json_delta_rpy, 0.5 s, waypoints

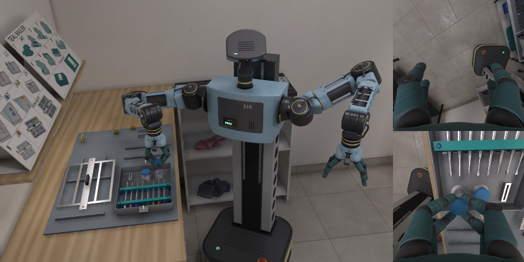R 361 -266 83, 0 1 -100, 49 -87 0, 8, tips 20 -11 130, 19 13 131, -19 13 130, -19 -13 130. L 247 439 113, 0 0 -100, 0 -100 0, 112, tips 19 66 131, 19 -66 131, -19 -66 131, -19 66 131. Base. Camera 1427 466 980, -76 -39 -51, -42 90 -6

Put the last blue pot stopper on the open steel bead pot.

{"right": {"position": {"x": 4.9, "y": 1.8, "z": -1.4}, "rotation": {"roll": -0.2, "pitch": 0.4, "yaw": 0.0}, "grip": 0.00, "thumb": {"thumb_x": -1.4, "thumb_y": 10.4, "thumb_z": -4.4}, "index": {"index_x": 0.0, "index_y": -19.1, "index_z": -8.9}, "middle": {"middle_x": 0.0, "middle_y": -16.9, "middle_z": -7.4}, "ring": {"ring_x": 0.0, "ring_y": 18.3, "ring_z": -8.0}}, "left": {"position": {"x": 5.0, "y": 1.8, "z": -2.2}, "rotation": {"roll": -0.2, "pitch": 0.3, "yaw": 0.0}}, "base": {"forward": 0.7, "left": 0.7, "turn_left": 0.1}}
